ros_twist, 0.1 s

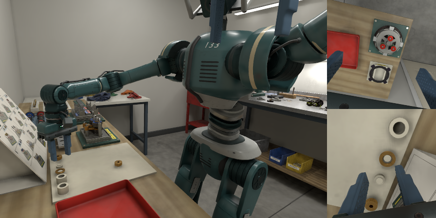R 547 -184 67, -1 0 -100, 86 51 -1, 41. L 289 300 433, 0 0 -100, 0 100 0, 110. Base. Camera 564 515 379, -50 -83 -23, -86 51 3

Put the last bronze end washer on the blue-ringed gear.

right_twist: {linear: {x: 0.011, y: 0.028, z: -0.059}, angular: {x: 0.00, y: 0.00, z: 0.00}}
right_gripper: {position: 0.041}
left_twist: {linear: {x: 0.000, y: 0.000, z: 0.000}, angular: {x: 0.00, y: 0.00, z: 0.00}}
left_gripper: {position: 0.110}
cmd_vel: {linear: {x: 0.000, y: 0.000}, angular: {z: 0.00}}
